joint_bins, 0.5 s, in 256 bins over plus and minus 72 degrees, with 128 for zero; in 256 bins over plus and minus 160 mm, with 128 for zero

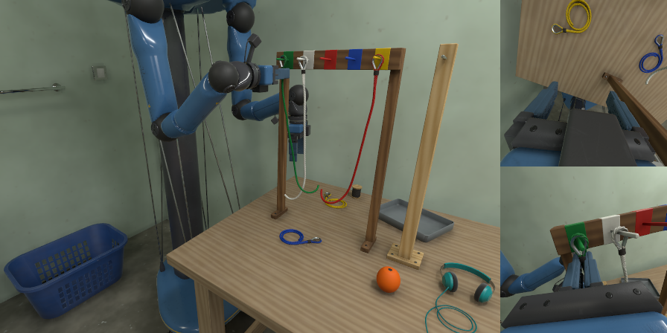R joints 2 2 125 86 -85 127, 435 -4 509, 14 99 0, 99 -14 0, 10. L joints -8 -6 118 0 -110 22, 394 173 203, 4 0 -100, 24 -97 1, 94. Torso joints 803. Base. Camera 928 -754 547, -60 72 -35, 77 64 -1

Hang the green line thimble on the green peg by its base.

127 128 127 128 128 127 97 128 128 128 128 128 128 255 128 128 128 128
